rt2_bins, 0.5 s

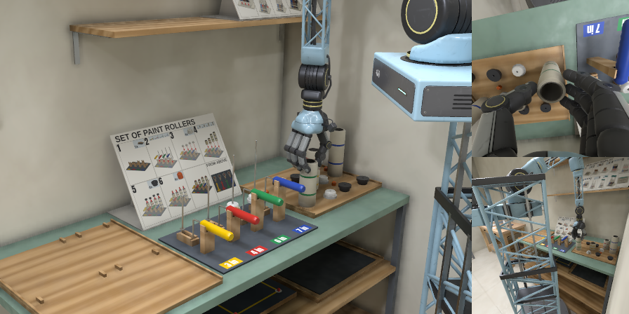R 263 -472 160, 0 -1 -100, 84 54 -1, 51, tips 0 -36 176, 30 31 178, 0 37 178, -30 31 178. Base. Camera 507 1262 750, 0 -95 -32, -100 0 1

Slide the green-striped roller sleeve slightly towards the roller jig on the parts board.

0 128 128 128 128 128 128 166 128 123 129 128 130 128 128 133 129 128 130 128 128 128 128
